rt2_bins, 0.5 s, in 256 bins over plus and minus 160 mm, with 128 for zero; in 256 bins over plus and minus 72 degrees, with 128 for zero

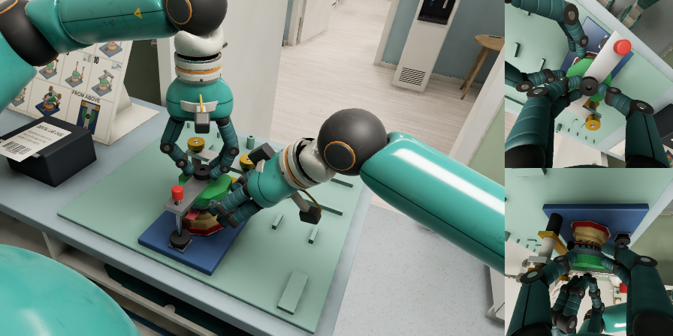R 401 -48 97, 14 66 -74, -99 5 -14, 35, tips 0 -26 145, 12 26 147, -12 25 147. L 407 4 134, 1 -3 -100, -51 86 -3, 22, tips 0 22 145, 12 -17 146, -12 -17 146. Base. Camera 24 -224 467, 75 29 -60, 41 -91 8

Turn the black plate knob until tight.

0 128 128 128 128 128 128 188 128 128 128 128 128 128 128 128 128 127 128 128 128 128 187 198 128 131 128 128 125 128 128 125 128 128 128 128
